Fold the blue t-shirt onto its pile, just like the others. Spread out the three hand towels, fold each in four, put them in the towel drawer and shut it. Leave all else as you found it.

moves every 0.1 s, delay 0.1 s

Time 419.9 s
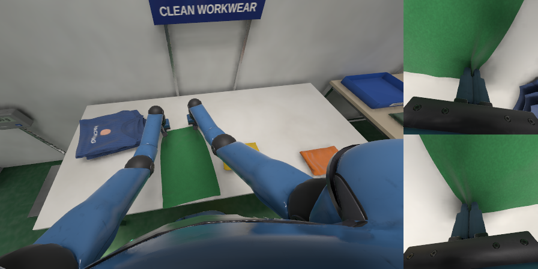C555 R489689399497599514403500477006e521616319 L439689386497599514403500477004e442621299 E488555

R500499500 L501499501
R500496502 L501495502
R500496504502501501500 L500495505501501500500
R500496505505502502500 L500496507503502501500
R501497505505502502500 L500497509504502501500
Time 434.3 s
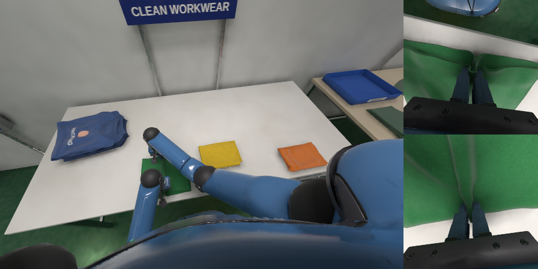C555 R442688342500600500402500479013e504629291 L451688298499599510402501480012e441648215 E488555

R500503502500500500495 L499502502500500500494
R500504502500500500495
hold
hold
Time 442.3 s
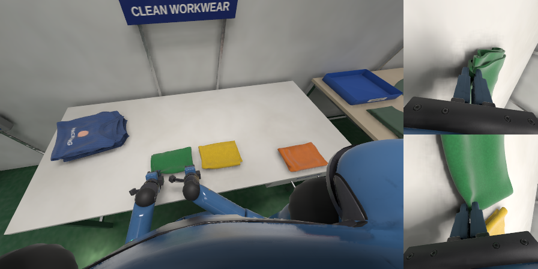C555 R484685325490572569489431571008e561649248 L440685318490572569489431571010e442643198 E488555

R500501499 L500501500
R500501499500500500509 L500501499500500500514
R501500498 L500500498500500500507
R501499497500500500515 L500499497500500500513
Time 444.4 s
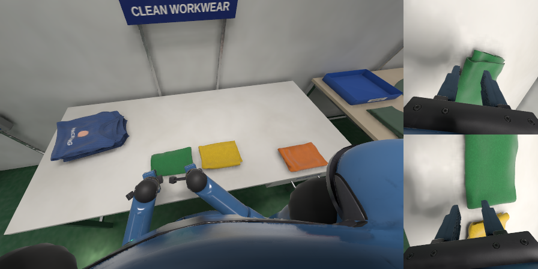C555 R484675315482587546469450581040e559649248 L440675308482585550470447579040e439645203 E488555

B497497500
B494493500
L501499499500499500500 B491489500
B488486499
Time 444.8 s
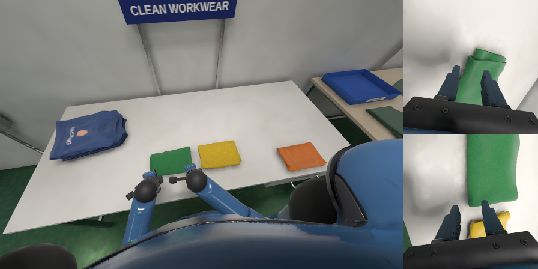C555 R485675315482587546469450581040e559649248 L441675308482585550470447579040e439645203 E488555

L502499499500500500500 B485483499
B483479499
B480476499
B477474499
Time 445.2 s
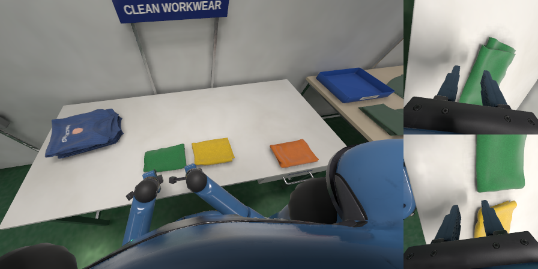C555 R484675315482587546469450581040e559649247 L440675308482585550470447579040e439645203 E488555

B475471500
B474468499
B471466499
B469465499
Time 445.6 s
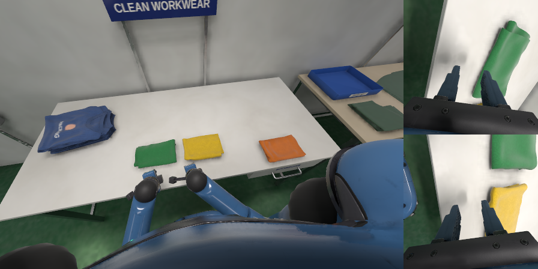C555 R484675315482587546469450581040e557649249 L440675308482585550470447579040e437645204 E488555

B468463499
B467461498
B466460499
B466460499
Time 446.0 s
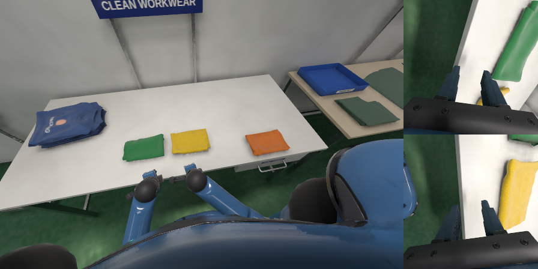C555 R484675315482587546469450581040e557649249 L440675308482585550470447579040e437645204 E488555

B465459499
B464458498
B465459498
B466460499
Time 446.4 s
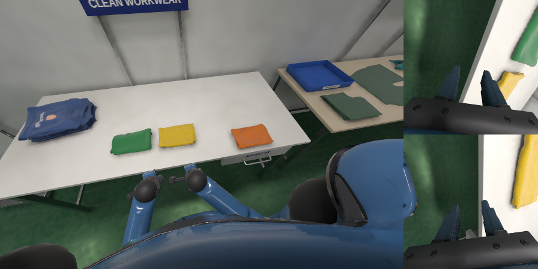C555 R484675315482587546469450581040e557649249 L440675308482585550470447579040e436645204 E488555

B466461499
B466461499
B468463499
B470464499
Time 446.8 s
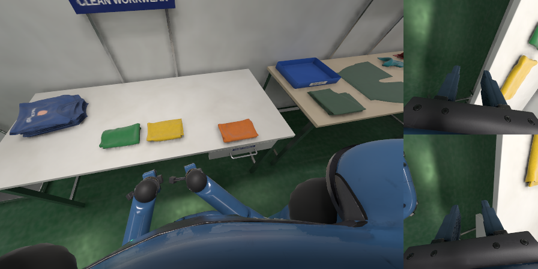C555 R484675315482587546469450581040e557649249 L440675308482585550470447579040e437645204 E488555

B472466498
B473468499
B475472499
B477474499
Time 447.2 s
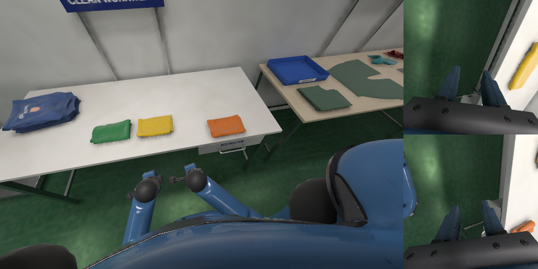C555 R484675315482587546469450581040e557649248 L440675308482585550470447579040e437645204 E488555

B480477499
B483479500
B486483500
B488486499
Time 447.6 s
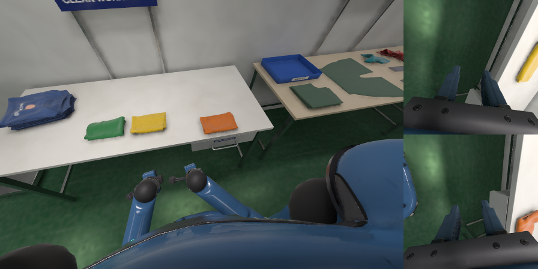C555 R484675315482587547469450581040e558649248 L440675309482585550470447579040e437645204 E488555

B491490499
B494493500
hold
hold
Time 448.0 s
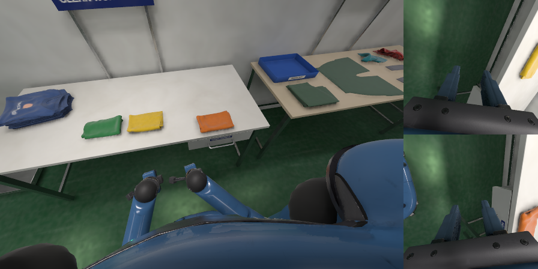C555 R484675315482587547469450581040e559649248 L440675308482585550470447579040e438645203 E488555

hold
hold
hold
hold
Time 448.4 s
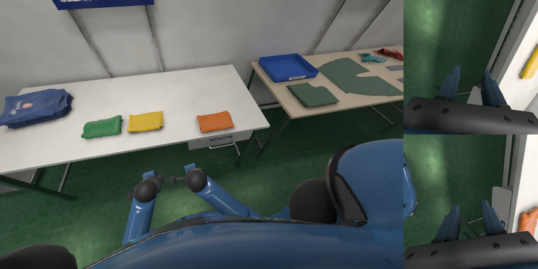C555 R484675315482587546469450581040e560649247 L440675308482585550470447579040e439645202 E488555

R505501503502501501500
R510503509504502501500
R518506515504502501500
R526509520504502501500
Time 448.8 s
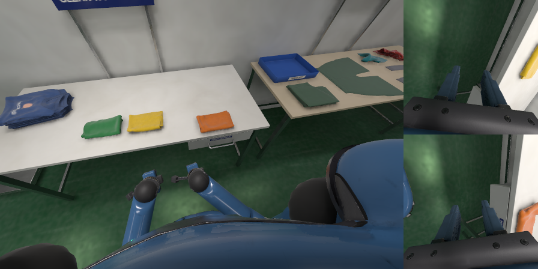C555 R487676318482585550471447580040e561649246 L440675308482585550470447579040e439645203 E488555

R531512524505503501500
R535513527505503501500
R537514529505502501500
R536515530505502502500
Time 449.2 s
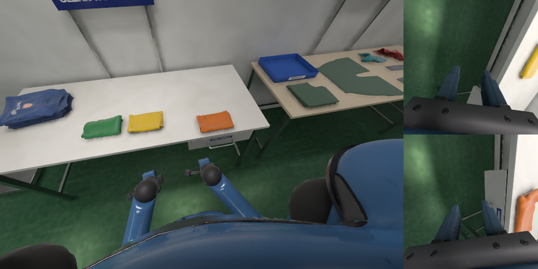C555 R501682329483581556475441577040e564647238 L440675308482585550470447579040e439645203 E488555

R533516529505502501500
R531515528505503501500
R528516528504503501500
R526518529504502501497
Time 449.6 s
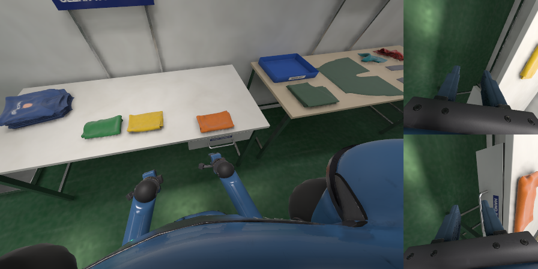C555 R516689341483577562479436574040e560647232 L440675308482585550470447579040e439645203 E488555

R526520531504502501500
R526522533504502501500
R524522533504502500500
R523522532504502500500
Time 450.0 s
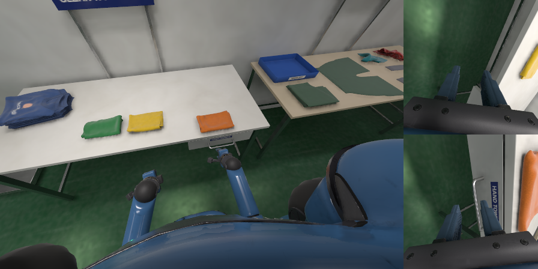C555 R527698355483573567482431571037e553648237 L440675308482585550470447579040e439645203 E488555

R520520529503502501500
R517517524503502501500
R512512518504502501500
R508508511504502501500
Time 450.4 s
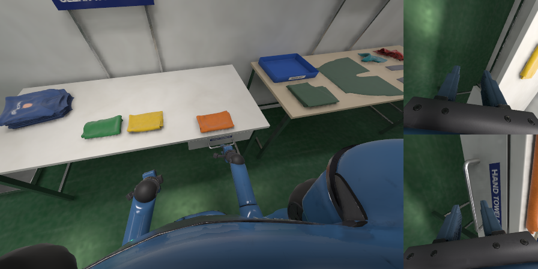C555 R536706367484569571485428567037e550649246 L440675308482585550470447579040e439645202 E488555

R504503506
hold
hold
hold
R499503502
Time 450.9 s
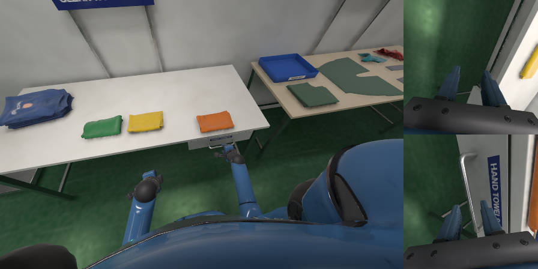C555 R537708369485567573487426566037e549650249 L440675308482585550470447579040e439645203 E488555

R499506505
R498510510
R497513513500500500497
R497513514
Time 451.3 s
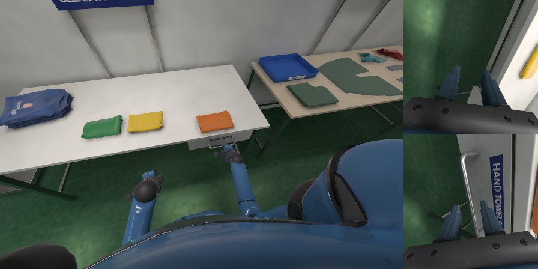C555 R537710372485567573487426566037e549650252 L440675308482585550470447579040e439645203 E488555

R497512513
R498510510
R499507507
R499503503
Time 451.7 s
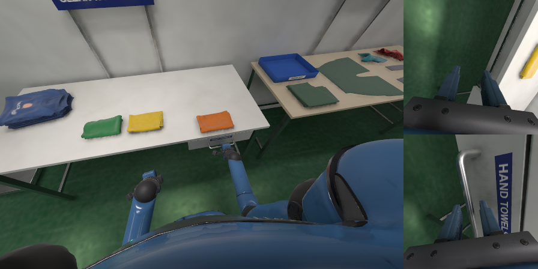C555 R535716377485567573487426565034e549650259 L440675308482585550470447579040e439645202 E488555

hold
R500500500
R500500500500500500466
hold
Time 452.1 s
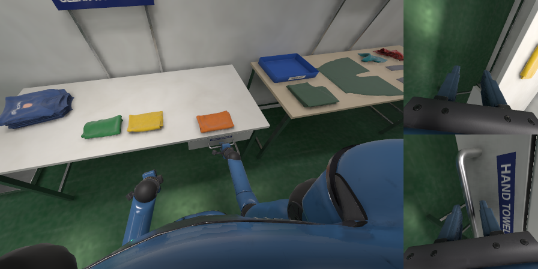C555 R535717378485567573487426566034e549650261 L440675308482585550470447579040e439645203 E488555

hold
hold
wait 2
R501501496499501499500
R502501493
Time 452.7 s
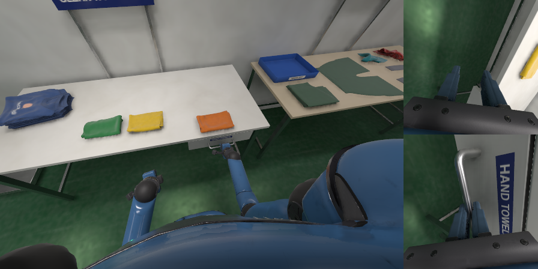C555 R535716378485567573487425565012e549650261 L440675308482585550470447579040e439645203 E488555

R503501488499501499500
R504501484498502498500
R505501480497502497500
R506501478497502497500
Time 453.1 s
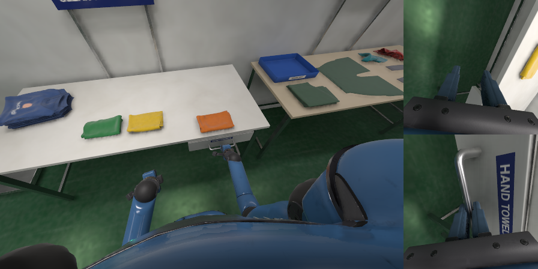C555 R536716374486568572486427567012e549650256 L440675308482585549470447579040e439645202 E488555

R507502474497502497500
R508502470496503496500
R509502466496503496500
R509502463496502496500
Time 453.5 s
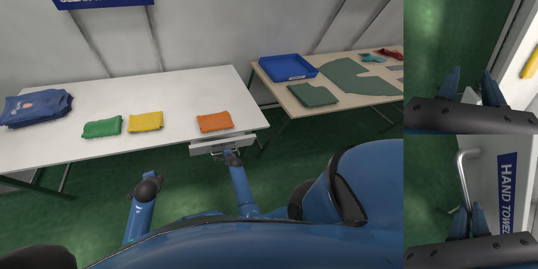C555 R538717363490572569486430570012e550650247 L440675308482585550470447579040e439645202 E488555

R510502461496502496500
R510502460496502496500
R510502461496502496500
R510502462496502496500
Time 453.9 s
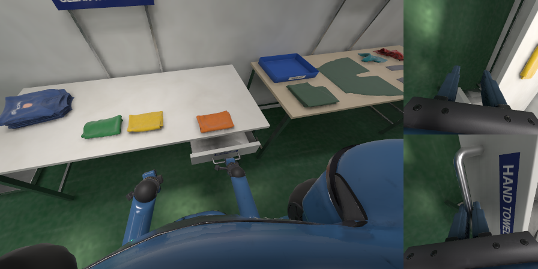C555 R542717347495575565485435574012e551647233 L440675308482585550470447579040e439645202 E488555

R510502464496502496500
R509502466496502496500
R508502471496503495500
R508502476496503496500
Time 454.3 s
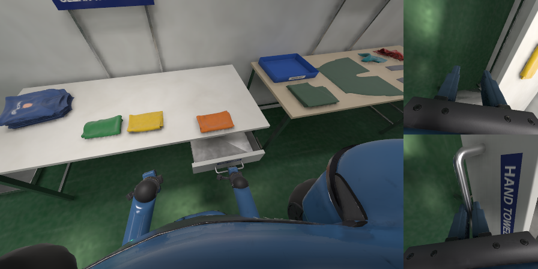C555 R545717332499579561484439578012e552643220 L440675308482585550470447579040e439645203 E488555

R506502483496502496500
R505502488496502496500
hold
hold
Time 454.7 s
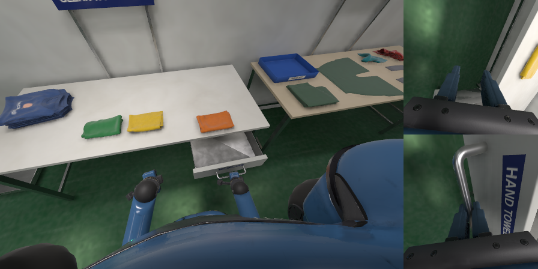C555 R547717324504582557483444581012e554641216 L440675308482585550470447579040e439645203 E488555

R503502499499501499500
hold
hold
R503502496499501499505
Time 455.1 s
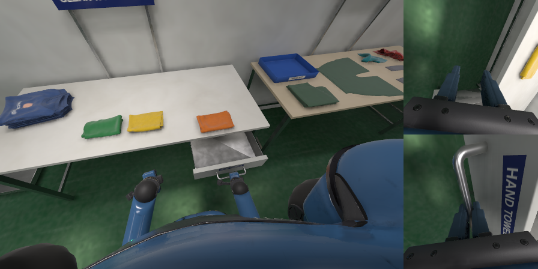C555 R547717324505582557483445582012e555641216 L440675308482585550470447579040e439645203 E488555

R504502493498501498500
R505502489
R506502485498501498500
R506502482498501498500
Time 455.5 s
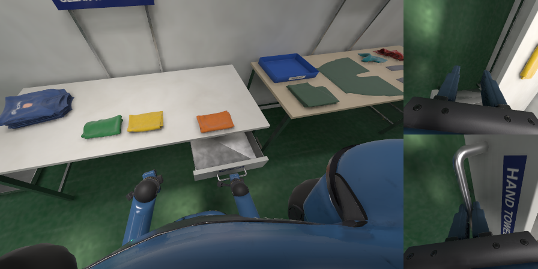C555 R548717320506583555483446583012e555641214 L440675308482585550470447579040e439645203 E488555

R507502481498501498500
R507502480498501498500
R507502480498501498500
R506502482498501498500
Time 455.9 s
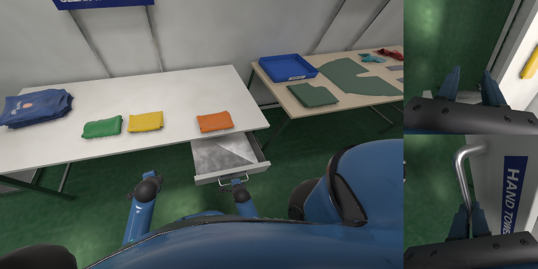C555 R550717312508584553483448584012e557638209 L440675308482585550470447579040e439645203 E488555

R506502484498501498500
R505503488498501499500
R504503492498501499500
R504502496
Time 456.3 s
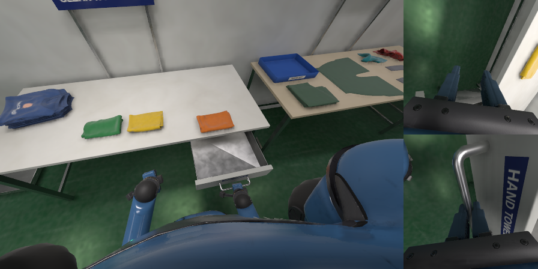C555 R551717307510585552483450585012e559635205 L440675308482585550470447579040e439645203 E488555

hold
hold
R503502497499501499500
R504502495
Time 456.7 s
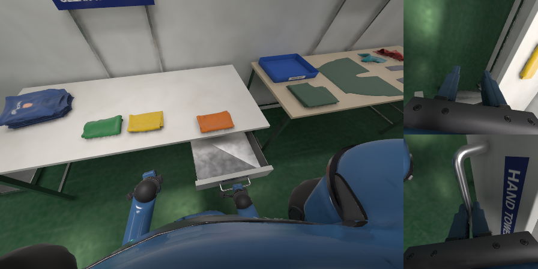C555 R551717306510585551482451585012e559634204 L440675308482585550470447579040e439645203 E488555

R504503492498501499500
R505503489
R506502487
R506502485498501499500
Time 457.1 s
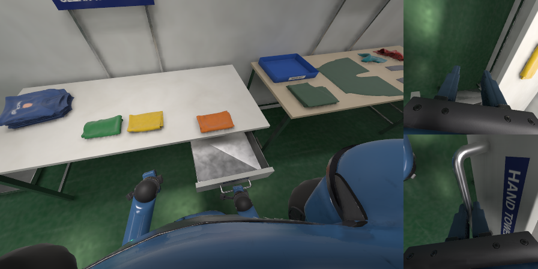C555 R552717303511586551482452586012e560633203 L440675308482585550470447579040e439645203 E488555

R506502485
R506502486499501499500
R505502487499501499500
R505503488
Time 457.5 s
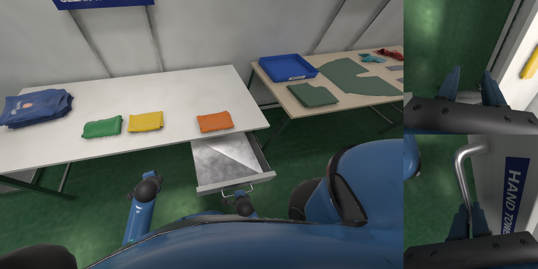C555 R553717297511586550482453586012e562630199 L440675308482585550470447579040e439645203 E488555

R505503491498501499500
R504503493
R504503497499501499500
R503503498
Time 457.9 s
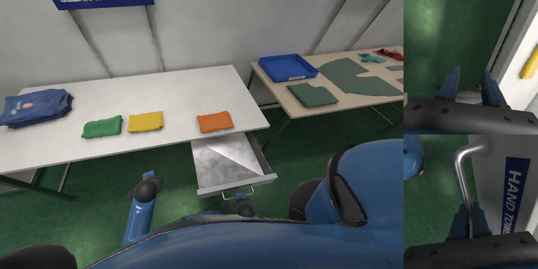C555 R554717294512587549482454587012e563629197 L440675308482585550470447579040e439645203 E488555

hold
hold
R503503499499501499519
hold
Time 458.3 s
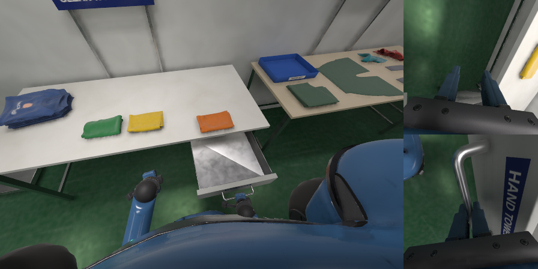C555 R554717294512587549482454587012e564628197 L440675308482585550470447579040e439645203 E488555

hold
hold
hold
hold
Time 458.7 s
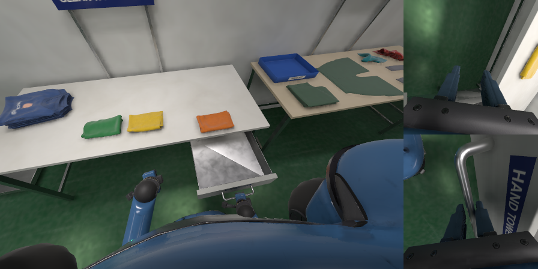C555 R554718293513587548482455587029e565628197 L440675308482585550470447579040e439645203 E488555

R500498500500500500504
R499495497
R499491494
R498487492
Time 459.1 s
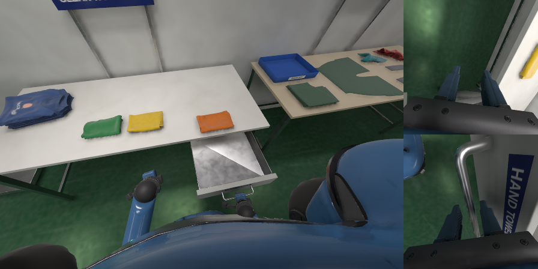C555 R554717292513587548482455587035e565628197 L440675308482585550470447579040e439645203 E488555

R497483492
R496478495499500501500
R495475498498499501503
R494471502498499502500
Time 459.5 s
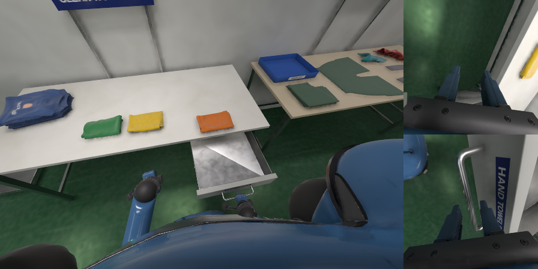C555 R552710290512587547482455588035e577624197 L440675308482585550470447579040e439645203 E488555

R492468504498499502504
R491468505498499502500
R491471508497498502506
R490474513497499502500
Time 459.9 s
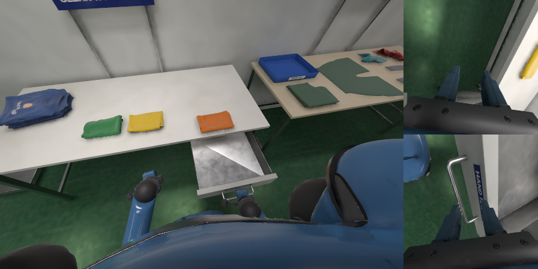C555 R549694291509589544482458589041e577623195 L440675308482585550470447579040e439645203 E488555

R488478518497499502500
R485482525497499502500
R483485532496499503500
R482487538496499503500
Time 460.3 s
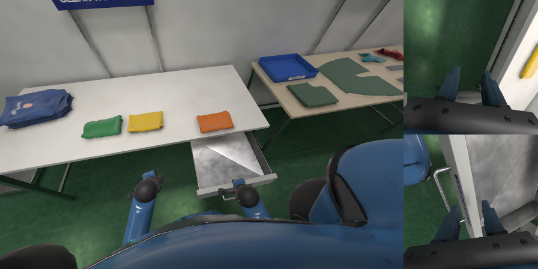C555 R543685301505592540482461590041e570630201 L440675308482585550470447579040e439645203 E488555

R481488542497499502504
R481490542496498502500
R483491540496498503505
R486493532496499503500
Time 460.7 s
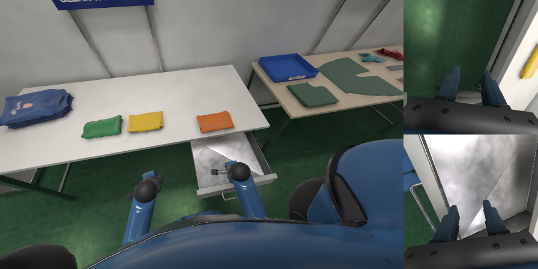C555 R535680319500594535481466592046e560643222 L440675308482585550470447579040e439645203 E488555

R490495522497499502500
R495497511
R499499503499500501500
hold
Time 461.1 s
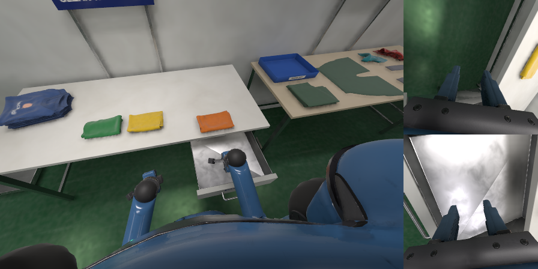C555 R531678327497595531481469593046e554648236 L440675308482585550470447579040e439645202 E488555

hold
B500499500
B500492500
B500480500
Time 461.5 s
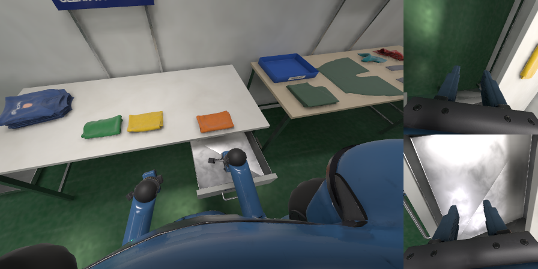C555 R532678327497595531481469593046e554648236 L440675308482585550470447579040e439645203 E488555

B499468500
B499461499
B499460499
B499465499
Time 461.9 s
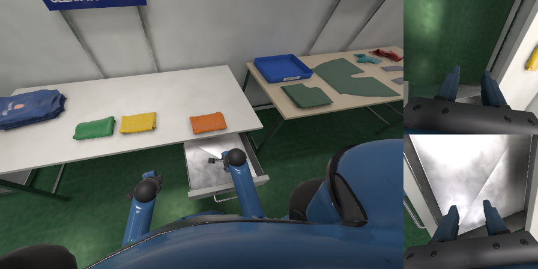C555 R531678327497595531481469593046e552648236 L440675308482585550470447579040e436645202 E488555

B499476500
B500490500
hold
hold
